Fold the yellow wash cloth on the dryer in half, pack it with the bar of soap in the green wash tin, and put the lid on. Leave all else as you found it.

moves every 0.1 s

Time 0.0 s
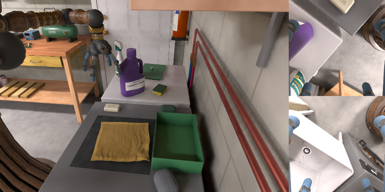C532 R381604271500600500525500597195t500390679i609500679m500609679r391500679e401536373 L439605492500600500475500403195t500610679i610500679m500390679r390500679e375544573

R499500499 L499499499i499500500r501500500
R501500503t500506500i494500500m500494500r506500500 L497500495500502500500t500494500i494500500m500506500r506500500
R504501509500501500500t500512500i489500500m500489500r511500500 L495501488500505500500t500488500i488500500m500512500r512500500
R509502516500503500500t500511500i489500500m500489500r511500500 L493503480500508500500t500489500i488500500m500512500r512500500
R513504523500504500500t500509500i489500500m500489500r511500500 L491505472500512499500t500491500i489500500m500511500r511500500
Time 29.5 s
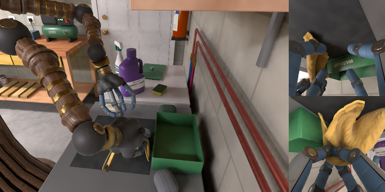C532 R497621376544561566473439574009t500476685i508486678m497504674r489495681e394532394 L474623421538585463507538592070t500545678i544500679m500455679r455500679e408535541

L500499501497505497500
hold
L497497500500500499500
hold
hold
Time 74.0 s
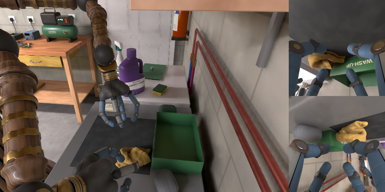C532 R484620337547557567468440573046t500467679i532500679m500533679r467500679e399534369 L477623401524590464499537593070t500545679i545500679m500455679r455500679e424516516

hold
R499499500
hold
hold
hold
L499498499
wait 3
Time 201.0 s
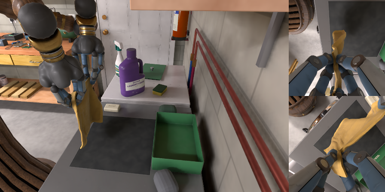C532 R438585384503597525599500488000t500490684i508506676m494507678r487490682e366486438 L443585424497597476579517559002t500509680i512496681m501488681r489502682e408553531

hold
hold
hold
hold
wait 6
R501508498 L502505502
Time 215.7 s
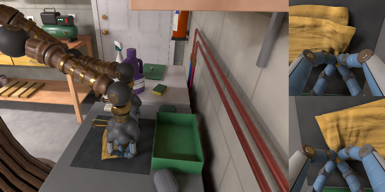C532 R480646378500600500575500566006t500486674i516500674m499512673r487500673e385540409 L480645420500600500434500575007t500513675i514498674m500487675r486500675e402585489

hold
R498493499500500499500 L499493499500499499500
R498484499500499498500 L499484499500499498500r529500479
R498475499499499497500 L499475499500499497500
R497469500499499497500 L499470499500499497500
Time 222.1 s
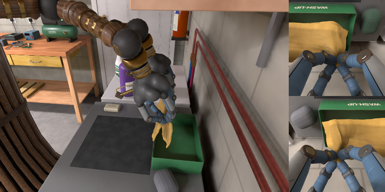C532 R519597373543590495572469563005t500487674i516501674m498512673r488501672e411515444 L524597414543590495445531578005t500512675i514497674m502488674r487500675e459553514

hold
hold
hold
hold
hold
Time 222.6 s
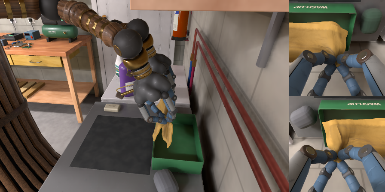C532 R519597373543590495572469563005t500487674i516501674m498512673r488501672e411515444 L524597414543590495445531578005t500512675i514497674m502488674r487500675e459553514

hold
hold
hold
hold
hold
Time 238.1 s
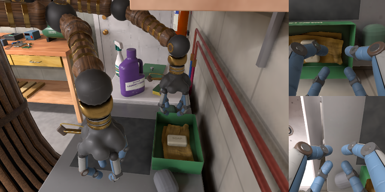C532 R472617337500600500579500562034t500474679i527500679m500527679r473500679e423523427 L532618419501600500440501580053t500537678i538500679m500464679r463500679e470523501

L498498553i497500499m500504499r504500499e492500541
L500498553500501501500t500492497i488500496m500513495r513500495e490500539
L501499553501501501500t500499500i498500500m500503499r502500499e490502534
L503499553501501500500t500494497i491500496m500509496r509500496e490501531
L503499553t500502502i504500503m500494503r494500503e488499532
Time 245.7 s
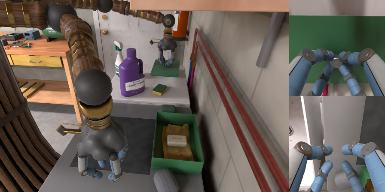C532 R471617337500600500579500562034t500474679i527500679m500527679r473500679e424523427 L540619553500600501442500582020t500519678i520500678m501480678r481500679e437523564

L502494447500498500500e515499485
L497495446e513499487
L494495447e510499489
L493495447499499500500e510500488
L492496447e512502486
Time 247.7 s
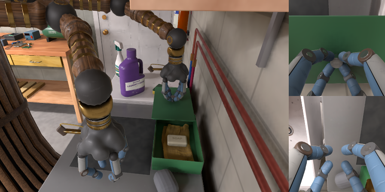C532 R472617337500600500579500562034t500474679i527500679m500527679r473500679e424523427 L535617437503600502438500579019t500519678i520499678m500480678r481500679e467521516

L496499447e510506456
L496499447e508505454
L496499447500501499500e507504451
L496499447500501498500e506505448
L496498448500500498500e503505449
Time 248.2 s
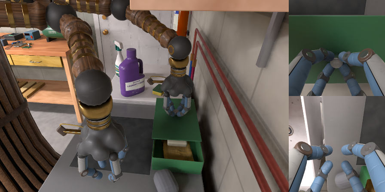C532 R472617337500600500579500562034t500474679i527500679m500527679r473500679e423523427 L534617408504600502439501579019t500519678i520499678m500480678r481500679e471522492

L496498452
L496499463500500499500
L497498475
L498498488
hold
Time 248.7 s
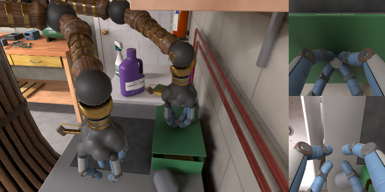C532 R471617337500600500579500562034t500474679i527500679m500527679r473500679e423523427 L534617393505600503439501579019t500519678i520499678m500480678r481500679e471524475

hold
hold
hold
L499500499500500499500
L500503500
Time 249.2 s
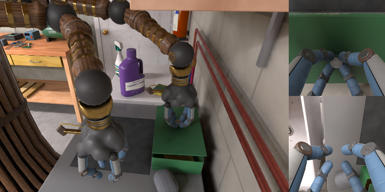C532 R471617337500600500579500562034t500474679i527500679m500527679r473500679e423523427 L534618393506600502439502579019t500519678i520499678m500480678r481500679e471524476

L500504500
L500504500501500500500
L499504500
L498504500
L498504500
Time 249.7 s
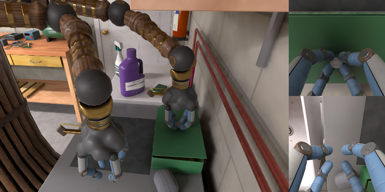C532 R472617337500600500579500562034t500474679i527500679m500527679r473500679e423523427 L535621394506600503439501579019t500519678i520499678m500480678r481500679e471526474

L498503500
L497502499
L496500497
L495499496
L494498496
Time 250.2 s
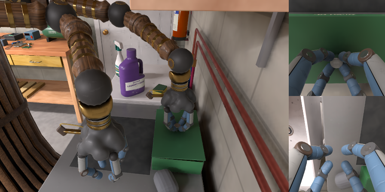C532 R472617337500600500579500562034t500474679i527500679m500527679r473500679e423523427 L533622393506600503439501579019t500519678i520499678m500480678r481500679e471527474

L495499498e499499495
L498500499499500501500i464501475r537502473
L500500500499500503500
L499501500499500503500
L499502500499500502500
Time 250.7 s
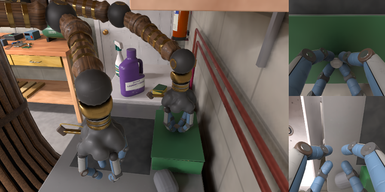C532 R472617337500600500579500562034t500474679i527500679m500527679r473500679e423523427 L533623392502600502439500579019t500519678i520500678m500480678r481500679e471527473

L499503500
L498505499
L497506499
L497507499
L497508500
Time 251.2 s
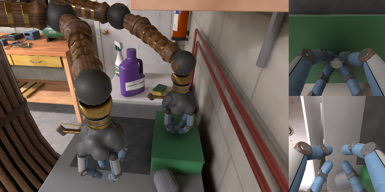C532 R471617337500600500579500562034t500474679i527500679m500527679r473500679e423523427 L533625392502600501439500579019t500519678i520500678m500480678r481500679e470529472

L498508500
L498511500
L498513500r538500473
L498515500
L498518500
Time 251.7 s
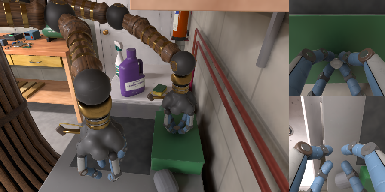C532 R471617337500600500579500562034t500474679i527500679m500527679r473500679e424523427 L533625392502600501439500579019t500519678i520500678m500480678r481500679e470530472

L498520501
L500500499
L499500500
hold
hold
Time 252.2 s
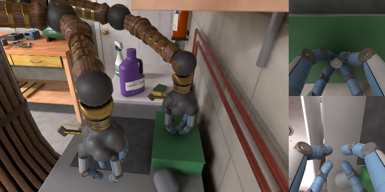C532 R472618337500600500579500562034t500474679i527500679m500527679r473500679e424523427 L534625392502600501439500579019t500519678i520499678m500480678r481500679e470530472

hold
hold
hold
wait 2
L497498501
L497495501
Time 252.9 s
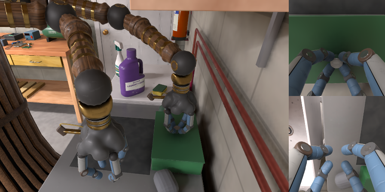C532 R472617337500600500579500562034t500474679i527500679m500527679r473500679e423523427 L533625392502600501439500579019t500519678i520499678m500480678r481500679e470530472

L498494500
hold
hold
hold
hold
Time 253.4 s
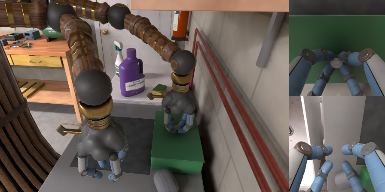C532 R471617337500600500579500562034t500474679i527500679m500527679r473500679e423523427 L533624392502600501439500579019t500519678i520500678m500480678r481500679e470529473

L499497500
hold
L498499500
L498501499
L498503499
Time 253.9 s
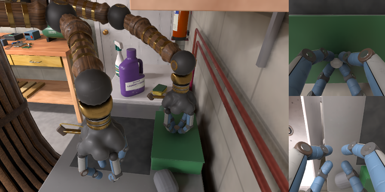C532 R471617337500600500579500562034t500474679i527500679m500527679r473500679e423523427 L533625392502600501439500579019t500519678i520500678m500480678r481500679e470530473

L498505499
L498507500
L498509500
L498511500
L498514500
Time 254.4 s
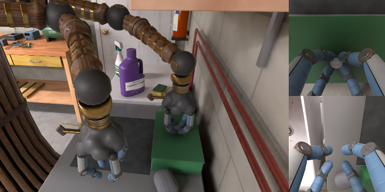C532 R471617337500600500579500562034t500474679i527500679m500527679r473500679e423523427 L533625392502600501439500579019t500519678i520500678m500480678r481500679e470530472

L498516500
L499499500
hold
hold
hold
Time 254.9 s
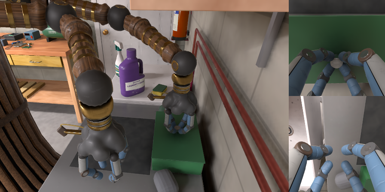C532 R472618337500600500579500562034t500474679i527500679m500527679r473500679e424523427 L534625392502600502439500579019t500519678i520500678m500480678r481500679e470530472

hold
hold
L498498500
hold
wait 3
L499499500t500487492i481500489m500519489r521500488
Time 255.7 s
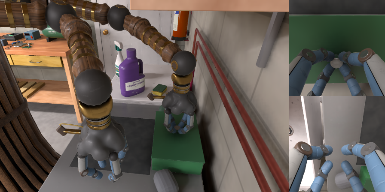C532 R471617337500600500579500562034t500474679i527500679m500527679r473500679e423523427 L533625392502600501439500579019t500519678i520499678m500480678r481500679e470530472

Lt500501500i499500500m500501500r501500500
Li501500500m500499500r499500500
Lt500501500i501500500m500499500r499500500
Lt500501499i501500499m500499499r499500499
Lt500502499i502500499m500498499r498500499
Lt500509500i509500500m500491500r489500499
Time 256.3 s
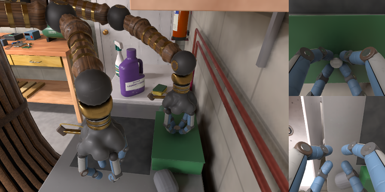C532 R472617337500600500579500562034t500474679i527500679m500527679r473500679e423523427 L534625392502600501439500579027t500523678i524499678m500476678r478500679e470530472

L498499499t500512500i514500500m500487500r487500499
Lt500509501i510500501m500490501r489500500
Li504500501m500496501r495500501
hold
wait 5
L498495500
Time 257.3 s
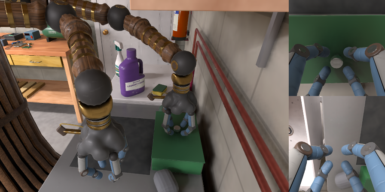C532 R471617337500600500579500562034t500474679i527500679m500527679r473500679e423523427 L534625392502600501439500579048t500533679i534499679m500466679r466500679e470530472

L497488501
L496479501
L496473502
L489475506
L479481513e503490522
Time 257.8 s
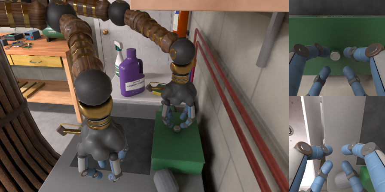C532 R471617337500600500579500562034t500474679i527500679m500527679r473500679e423523427 L531614394502600501439500579047t500533679i534499679m500466679r466500679e471525478

L469489520e502492533
L461496526e500498539
L457500528e497501542
L457501528e496501538
L456502528e494501538
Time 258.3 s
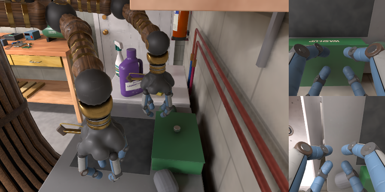C532 R471617337500600500579500562034t500474679i527500679m500527679r473500679e423523427 L511612407503600501439501579047t500533679i534499679m500466679r466500679e470522501

L456502528e493501536
L457501528e492501534
L458501527
L464501522
L474501516
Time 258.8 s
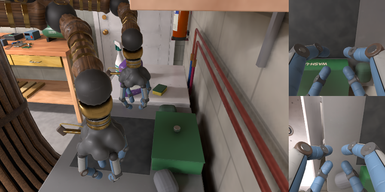C532 R471617337500600500579500562034t500474679i527500679m500527679r473500679e424523427 L489613421503600501439501579047t500533679i534499679m500466679r466500679e465522520

L484501509
hold
hold
hold
L498499500
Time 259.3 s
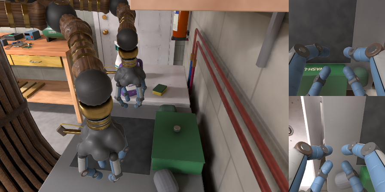C532 R472617337500600500579500562034t500474679i527500679m500527679r473500679e424523427 L486613424502600501439500579047t500533679i534499679m500466679r466500679e464523523

L498499500
hold
hold
hold
hold
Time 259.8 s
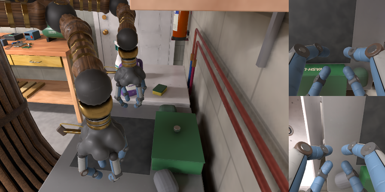C532 R472617337500600500579500562034t500474679i527500679m500527679r473500679e424523427 L485613424502600501439500579047t500533679i534499679m500466679r466500679e464523523

hold
hold
hold
hold
hold
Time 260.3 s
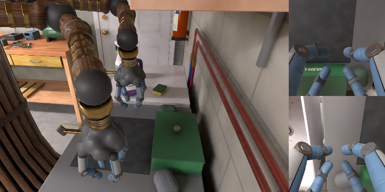C532 R472617337500600500579500562034t500474679i527500679m500527679r473500679e424523427 L485613424502600501439500579047t500533679i534499679m500466679r466500679e464523523

done
